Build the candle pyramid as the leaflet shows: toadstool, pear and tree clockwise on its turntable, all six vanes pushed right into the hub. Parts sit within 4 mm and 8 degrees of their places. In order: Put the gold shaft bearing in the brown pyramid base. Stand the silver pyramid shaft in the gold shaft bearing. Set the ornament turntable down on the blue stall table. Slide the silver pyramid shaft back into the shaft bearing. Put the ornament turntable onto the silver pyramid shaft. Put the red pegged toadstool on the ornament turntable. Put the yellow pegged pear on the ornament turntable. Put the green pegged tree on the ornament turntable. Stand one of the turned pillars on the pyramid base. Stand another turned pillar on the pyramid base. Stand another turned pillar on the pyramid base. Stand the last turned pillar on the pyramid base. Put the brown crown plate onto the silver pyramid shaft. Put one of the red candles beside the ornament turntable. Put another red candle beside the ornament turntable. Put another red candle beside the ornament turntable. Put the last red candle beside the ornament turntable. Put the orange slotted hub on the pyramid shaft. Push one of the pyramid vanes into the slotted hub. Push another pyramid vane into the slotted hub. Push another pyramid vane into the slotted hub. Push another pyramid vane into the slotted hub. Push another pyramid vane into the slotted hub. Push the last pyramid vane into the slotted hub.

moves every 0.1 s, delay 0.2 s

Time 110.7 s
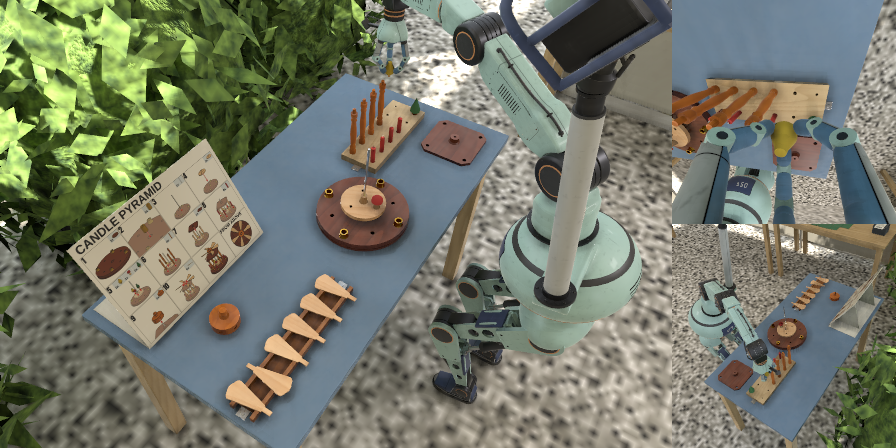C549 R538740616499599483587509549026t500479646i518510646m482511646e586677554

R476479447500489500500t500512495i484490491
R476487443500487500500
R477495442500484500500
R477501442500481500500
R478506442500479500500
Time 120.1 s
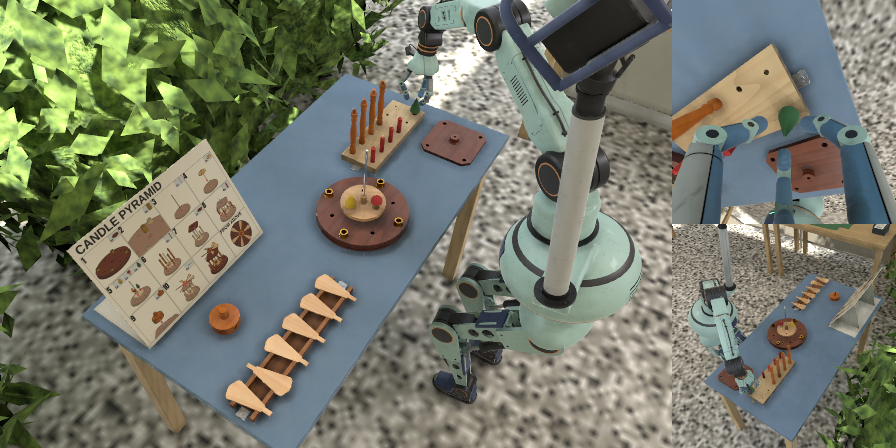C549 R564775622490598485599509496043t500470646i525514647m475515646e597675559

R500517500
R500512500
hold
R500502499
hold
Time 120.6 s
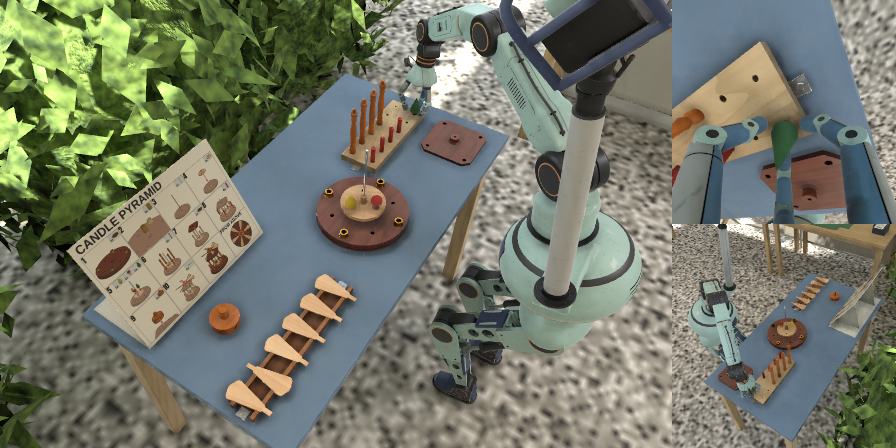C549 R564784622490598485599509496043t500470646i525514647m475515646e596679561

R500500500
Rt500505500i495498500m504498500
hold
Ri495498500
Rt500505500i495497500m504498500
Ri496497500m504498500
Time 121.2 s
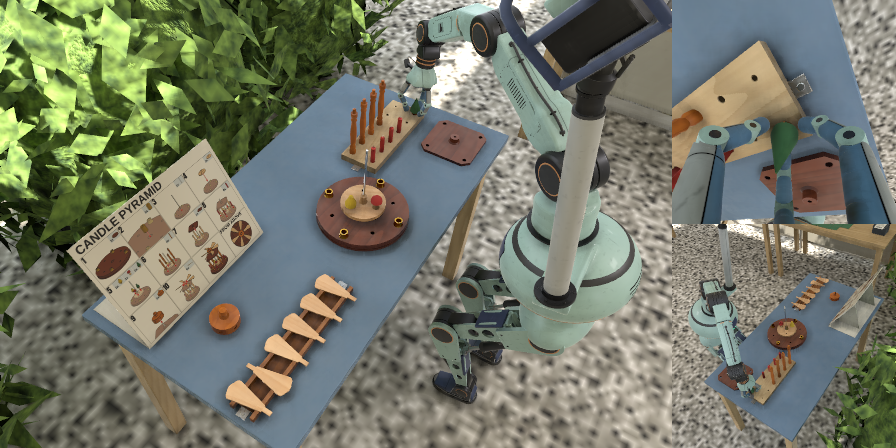C549 R564784622490598485599509496035t500475646i522513647m478513646e596679561

Rt500504500i498499500m504498500
Rt500501500i498498499m501499500
Rt500505498i491495496m506496497
Rt500510496i485491493m512493494
Rt500509496i487493494m511494495
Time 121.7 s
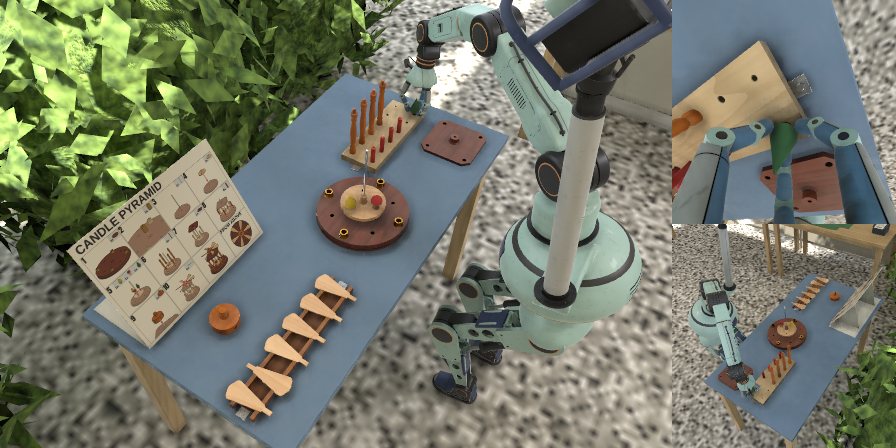C549 R564784622490598485599509496030t500477647i520511647m480512647e596679561

R500499500i488493494
R500494500
R500489500
R500488500
R500488500
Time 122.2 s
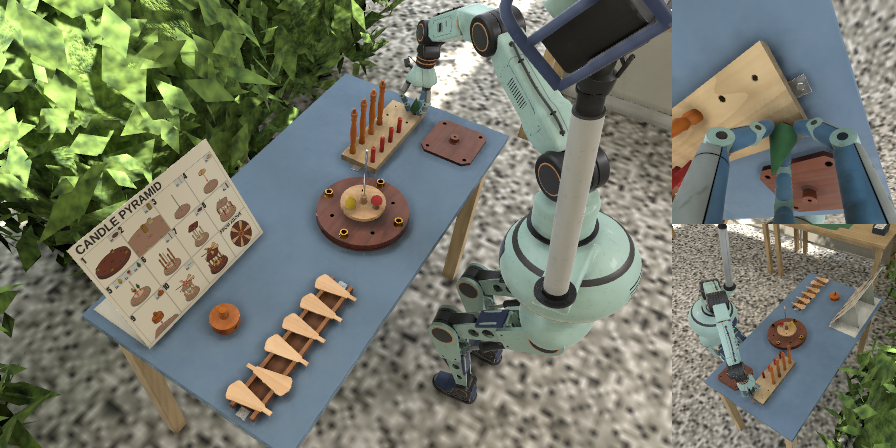C549 R564783622490598485599509496027t500478646i518511646m481511646e597677560

R500493500
hold
R500500500
hold
hold
R498491496
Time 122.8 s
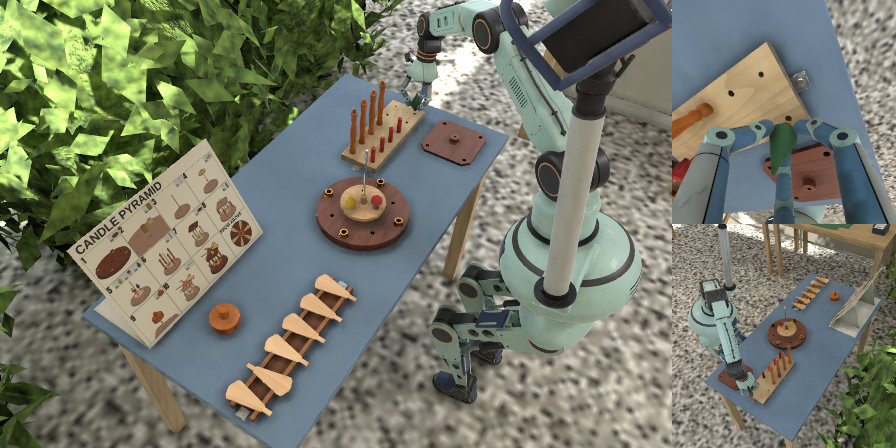C549 R564779622490598485599509496027t500478646i518511646m481511646e597676560

R495481490500498500500
R488475476500496500500
R481475462500494500500
R476477452500492500500t500509496m512494494
R474481448499491500500t500510495i487491493m513493493
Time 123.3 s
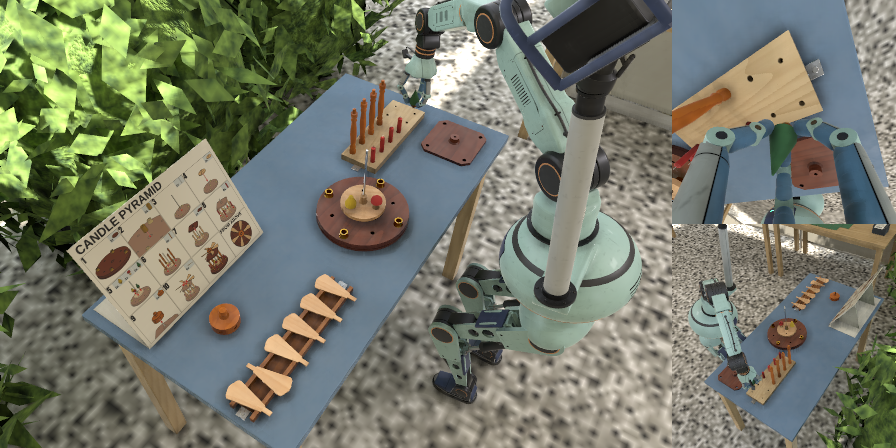C549 R559769612491598485600509501027t500478646i518511646m481511646e595665552

R473485445499490500500t500512495i485490492m515492493
R472488444499490500500i484490492m515492493
R472490443499490500500
R472492443499491500500
R472494444499491500500
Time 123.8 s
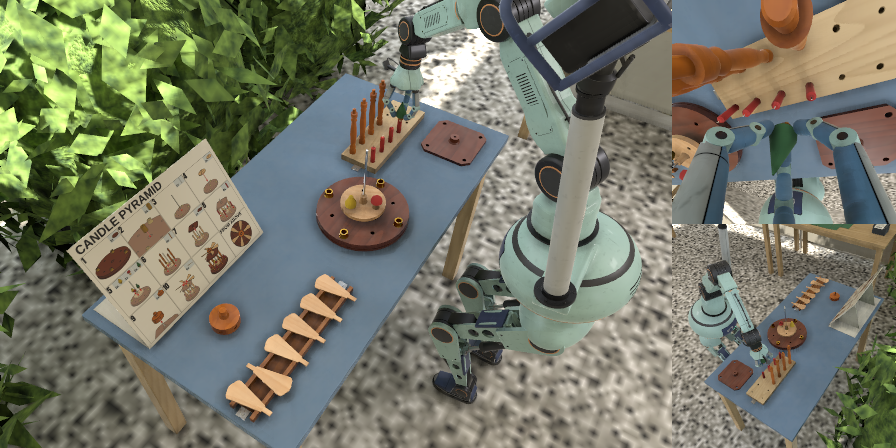C549 R545761582494598484598509519027t500479646i518510646m481511646e591651533

R471496444498490500500
R471498444498490500500
R472500444499491500500
R472503443499491500500
R472507445499491501500t500511495i486492493m513492494
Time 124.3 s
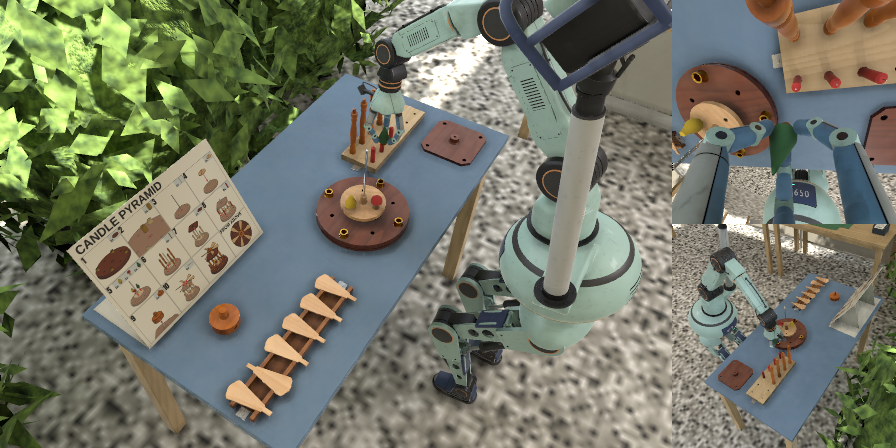C549 R531760551497598482593509536027t500479646i518510646m481511646e588645519

R475513451499492501500t500512495i484491492m514492493
R479518458499493500500
R486519472499495500500
R493518486
R497512496t500510495i487492493m512493494
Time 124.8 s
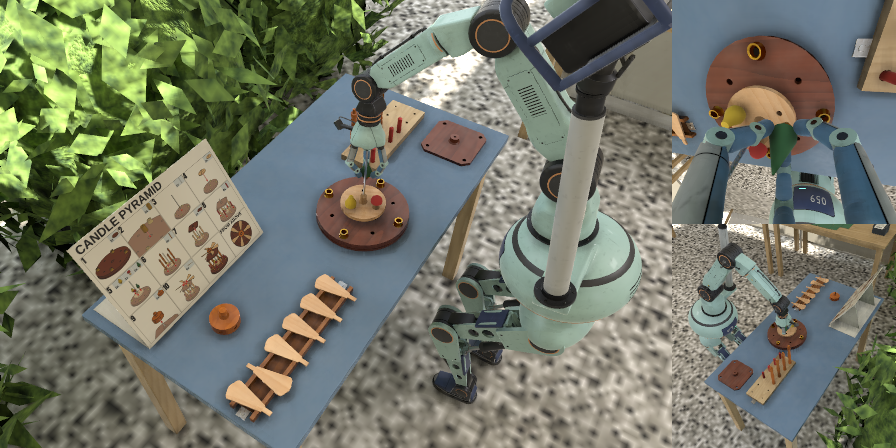C549 R520767526500598481587509548027t500479646i518510646m481511646e580648512

R499507500t500508497i489494495m510494496
R500503501
hold
hold
R500500500
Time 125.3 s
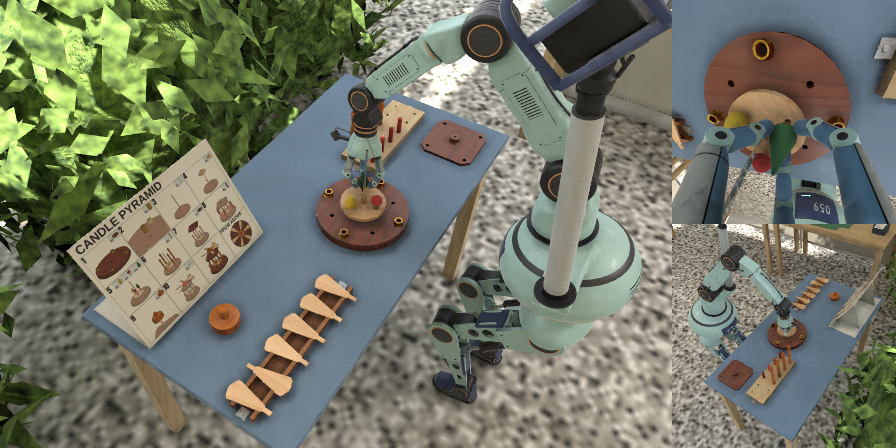C549 R519771525500598481587510548027t500478646i518511646m481511646e578649513

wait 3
R500502500500500501500
R501504500
R501504501
R500503501501500500500
R500502500
R500503500
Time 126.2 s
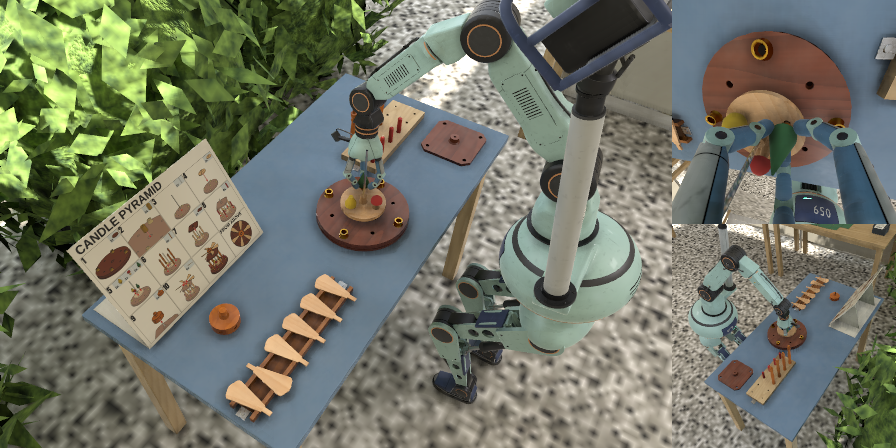C549 R519772525499598481587510548027t500478646i518511646m481511646e578650513

hold
hold
hold
hold
hold
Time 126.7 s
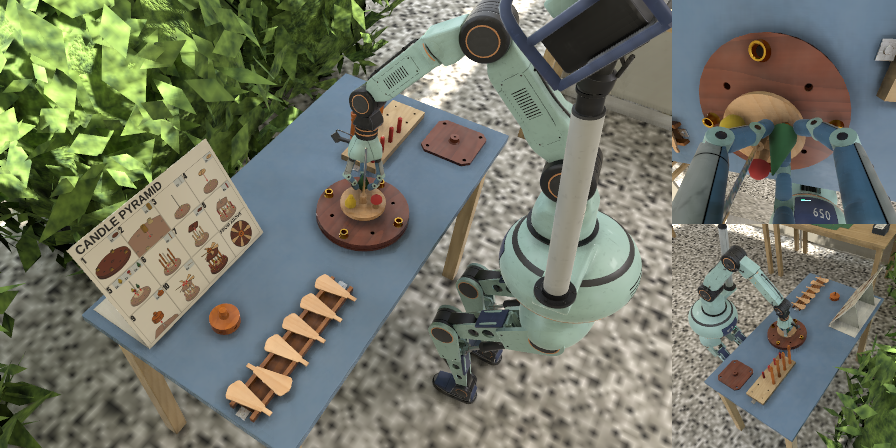C549 R519773526499598482587510549027t500478646i518511646m481511646e577650513

R500502500t500509496i490493495m511495495
R500504500
R500505499
R500504499
R500502500
hold
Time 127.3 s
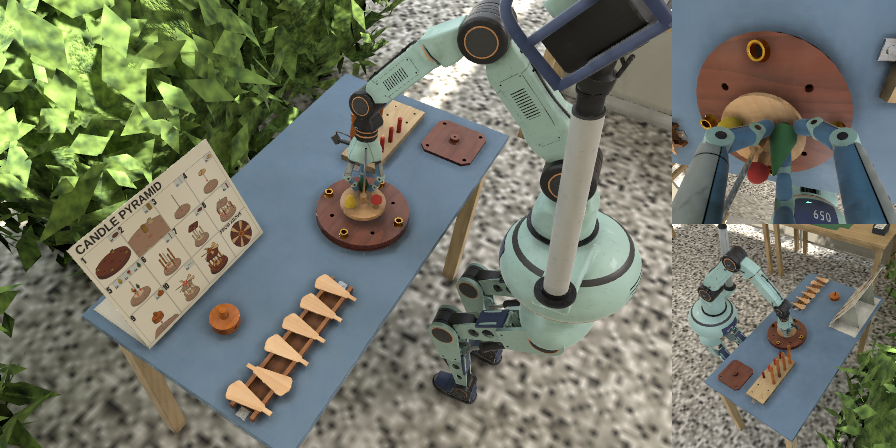C549 R519775525499598482587510549027t500478646i518510646m481511646e576651514

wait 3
Rt500504499i494496498m505497498
Rt500499500i499500500m501500500
Rt500498500i502501500m498501500
Rt500496500i503502500m496502500
Rt500494500i506504499m494503500
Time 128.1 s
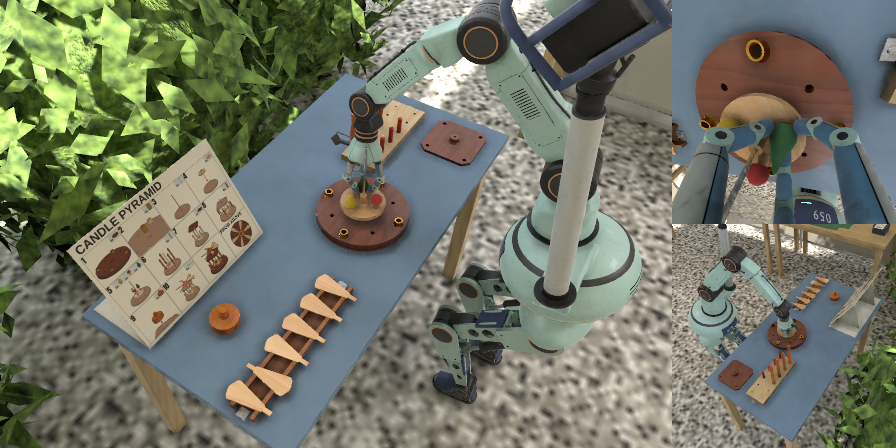C549 R519775525499598482587510549029t500477646i519511647m480512646e576651514

hold
hold
Ri502501500
hold
hold
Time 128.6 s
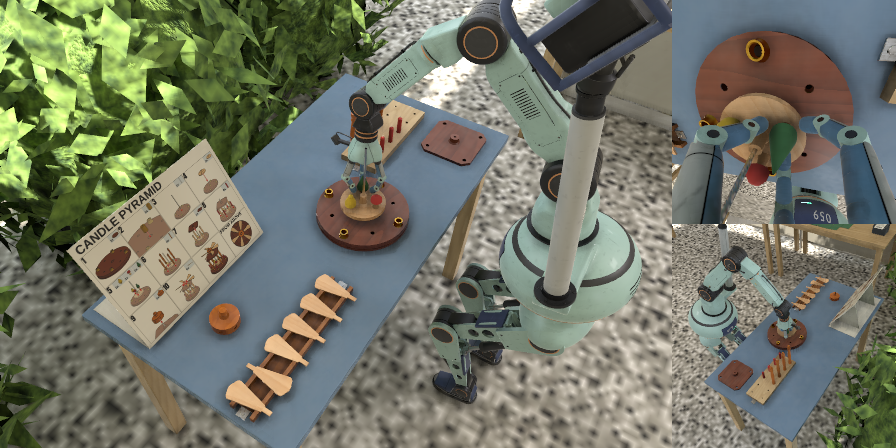C549 R519775525499598482587510549043t500471646i525515646m475515646e576651514

R500490500
R500480501
R499473504501499500500
R497470511501498500500
R495468526503496500500
R494465541505494499500
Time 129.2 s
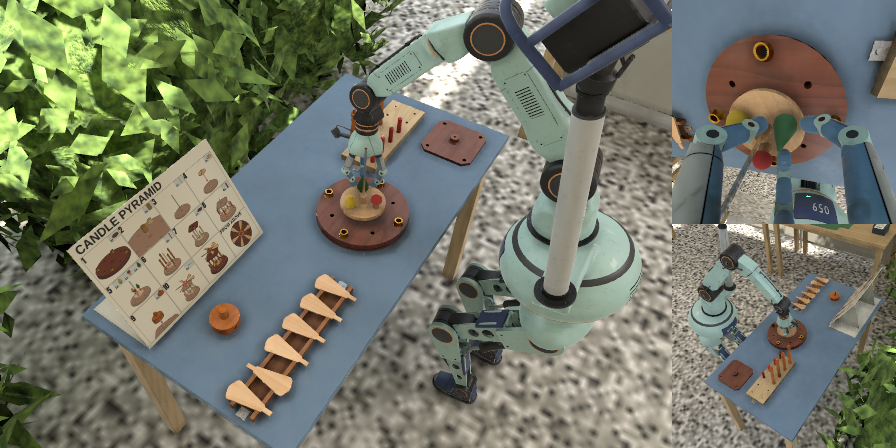C549 R519766527499598483586510549043t500471646i526515646m474515646e581647512

R495466550506493499500
R495468553506493500500
R496470555506492500500
R497474555506492500500
R497487551506493500500
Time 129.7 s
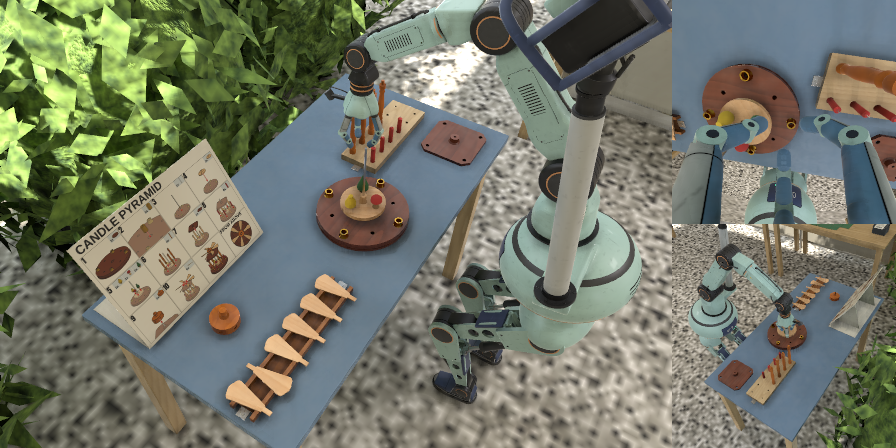C549 R516748551500600491580505560043t500471646i526515646m474515646e583648517

R497500546506494500500
R496510531
R496515515502499501500
R498513505
R500507501501500500500
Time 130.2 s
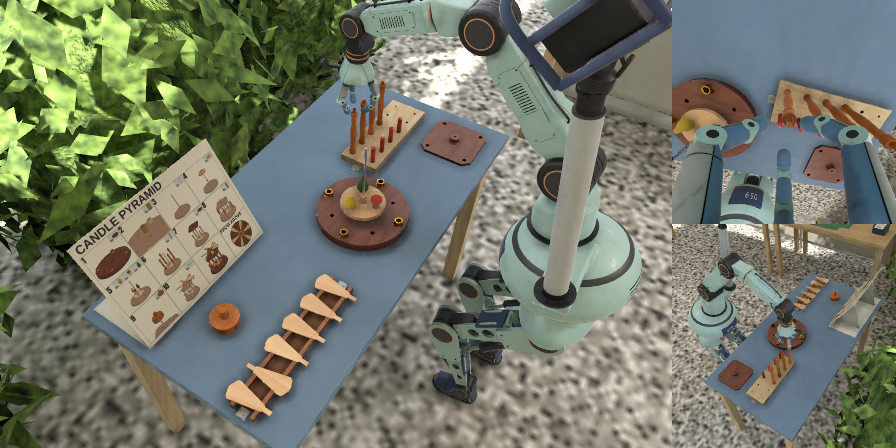C549 R513745573500600499573501568043t500471646i526515646m474515646e579655525

R500503500
hold
hold
hold
hold
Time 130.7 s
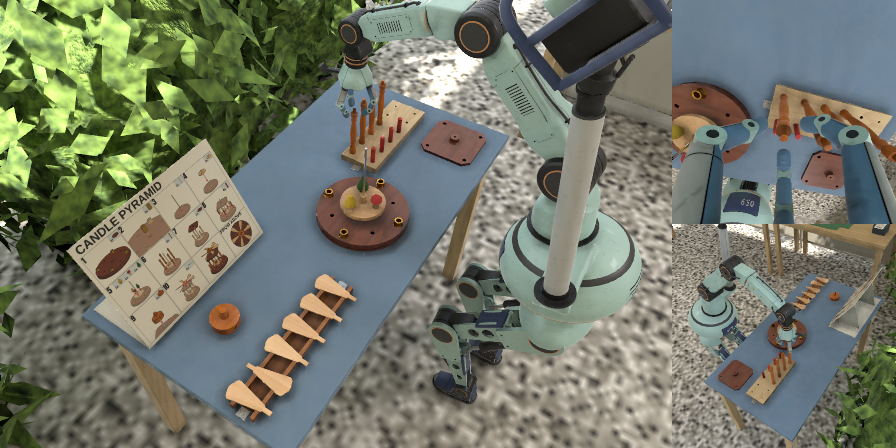C549 R513748574500600500573500568043t500471646i526515646m474515646e578655526

R500508500t500504500i496498500m504498500
R500516500
R500521499t500504500
R500522499t500501500i499500500m501500500
R500522500t500504499i495497498m505497498
R500521500t500502500i498499500m502499500
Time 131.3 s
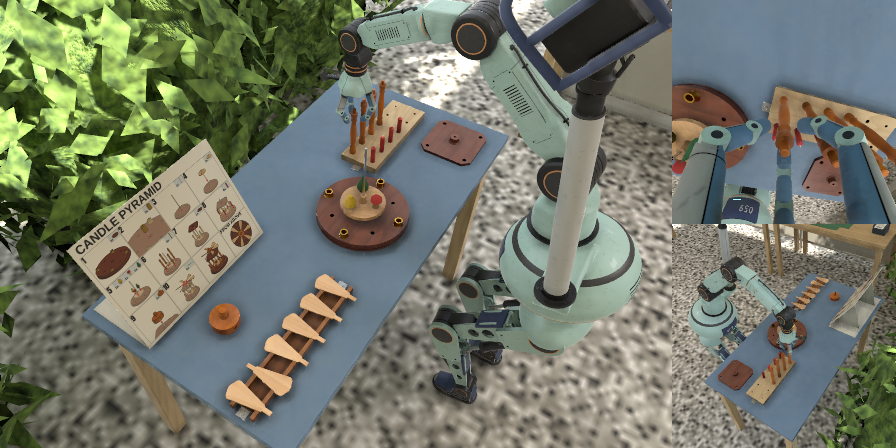C549 R513756574500600500573500568035t500475646i522513646m478513646e577658527

R500517500t500504498i495497498m505497498
R500511500t500499501i502501501m498501501
Rt500504499i496497499m504497499
R500501500t500507497i491495496m509495496
Rt500501500i499499500m501499500
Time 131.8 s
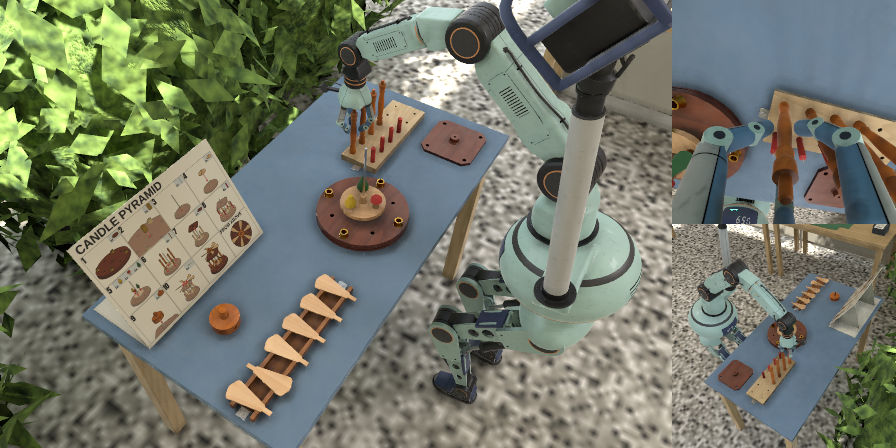C549 R513764574500600500573500568028t500478646i519511645m481511645e575661528

Rt500496502i504503502m496502502
Rt500494503i507504504m493504504
Ri504502502m496502502
Rt500499500
Rt500504500i496498500m504498500
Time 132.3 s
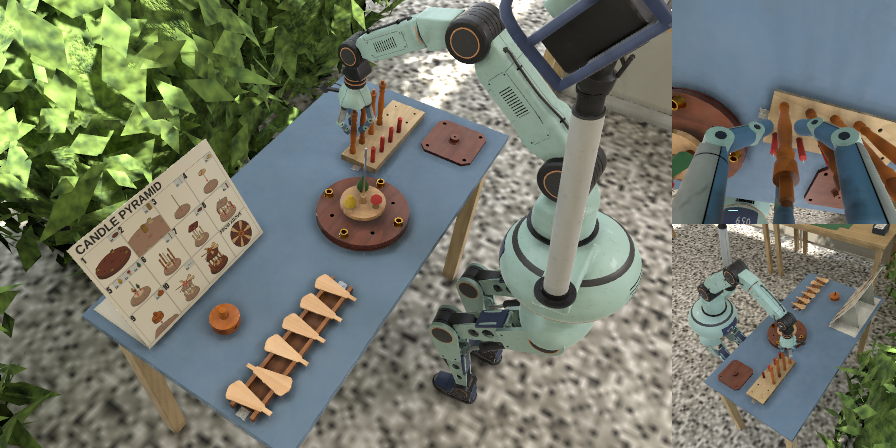C549 R513764574500600500573500568030t500477647i520511647m480511647e575661528

Rt500506500i495497500m505497500
Ri495497500m505497500
Rt500505500i495497500m505497500
Rt500505500i495497500m505497500
Rt500505500i495497500m505497500
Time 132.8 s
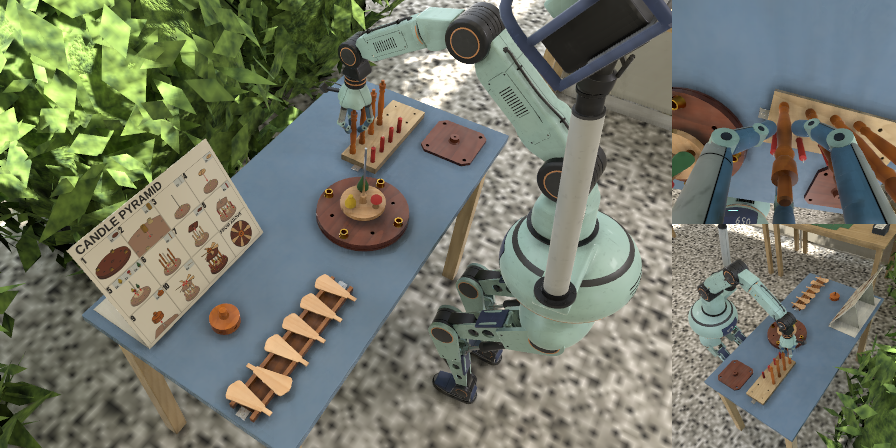C549 R513764574500600500573500568019t500483647i515509647m485509647e575661528

Rt500503498i495497497m505497497
Rt500511494i485491491m515492491
Rt500518489i476486483m524487483
Rt500521488i474485481m526485481
hold
R500495500
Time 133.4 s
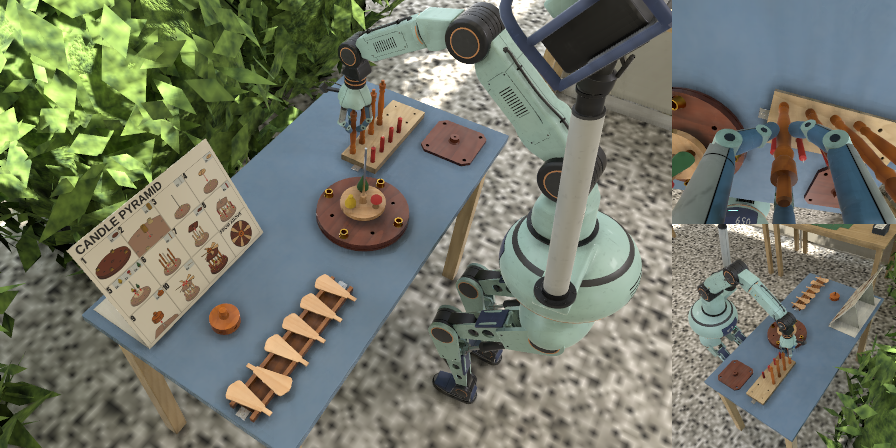C549 R513764574500600500573500568013t500486646i513507647m488507646e575661528

R500488500
R500485500
R500485500
R500490500
hold
